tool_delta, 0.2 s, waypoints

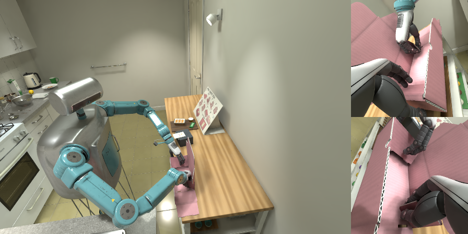R 21 894 674, 19 98 -5, 43 -4 90, 0, tips 15 40 124, 20 52 124, 8 51 124. L -43 865 846, 9 100 -4, -70 9 71, 60, tips 15 -9 124, 21 -84 125, 4 -84 126. Base. Camera 911, -3 52 85, 100 6 0

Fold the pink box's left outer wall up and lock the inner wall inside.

R503497515502502499500t505535481i499479488m497489494 L501511507495504533499t500500500i500500500m500501499 B500500500
